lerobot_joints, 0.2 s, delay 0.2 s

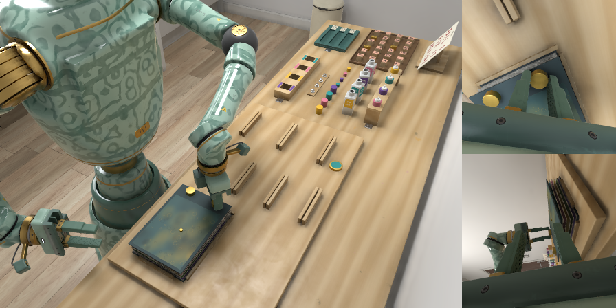R joints -47 11 28 122 145 -51 -8, 277 -322 96, 90 43 -6, -3 -8 -100, 40. L joints 89 -5 -103 73 113 -90 157, 451 -82 73, 0 1 -100, 77 -63 -1, 24. Torso joints 325. Base. Camera 820 -576 813, -39 61 -69, 86 52 -3
{"right_j1.pos": -47.0, "right_j2.pos": 11.5, "right_j3.pos": 28.1, "right_j4.pos": 122.0, "right_j5.pos": 144.8, "right_j6.pos": -51.0, "right_j7.pos": -8.2, "right_grip.pos": 37, "left_j1.pos": 89.4, "left_j2.pos": -5.2, "left_j3.pos": -103.5, "left_j4.pos": 72.6, "left_j5.pos": 112.9, "left_j6.pos": -90.4, "left_j7.pos": 156.6, "left_grip.pos": 21, "t1.pos": 325.4, "forward.pos": 0.0, "left.pos": 0.0, "turn_left.pos": 0.0}

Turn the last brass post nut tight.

{"right_j1.pos": -47.0, "right_j2.pos": 11.5, "right_j3.pos": 28.1, "right_j4.pos": 122.1, "right_j5.pos": 144.8, "right_j6.pos": -51.0, "right_j7.pos": -8.2, "right_grip.pos": 37, "left_j1.pos": 85.2, "left_j2.pos": -4.4, "left_j3.pos": -97.8, "left_j4.pos": 72.6, "left_j5.pos": 109.7, "left_j6.pos": -96.4, "left_j7.pos": 108.2, "left_grip.pos": 16, "t1.pos": 325.4, "forward.pos": -0.1, "left.pos": 0.0, "turn_left.pos": 0.0}
